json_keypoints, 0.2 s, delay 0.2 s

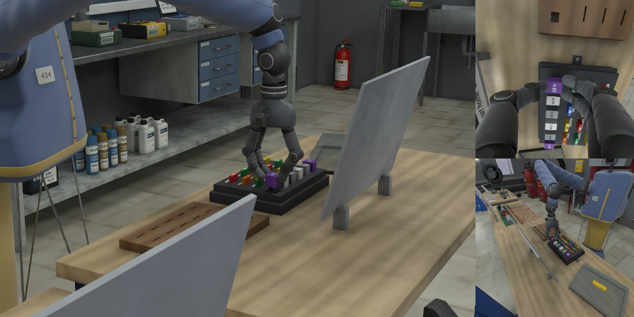R 768 -128 91, 1 1 -100, -97 24 -1, 25, tips 0 -25 177, 15 23 178, -15 23 178. Base. Camera 1141 -1853 624, -25 93 -27, 97 26 1
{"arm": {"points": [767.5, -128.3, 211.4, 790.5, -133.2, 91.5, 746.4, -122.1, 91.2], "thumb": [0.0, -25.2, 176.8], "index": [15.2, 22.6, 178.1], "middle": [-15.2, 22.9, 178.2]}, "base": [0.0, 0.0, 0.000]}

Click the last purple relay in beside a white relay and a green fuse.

{"arm": {"points": [767.7, -128.7, 204.7, 783.7, -131.7, 84.8, 753.8, -124.2, 84.6], "thumb": [0.0, -19.5, 175.3], "index": [15.2, 17.9, 176.9], "middle": [-15.2, 18.2, 177.0]}, "base": [0.0, -0.1, 0.000]}
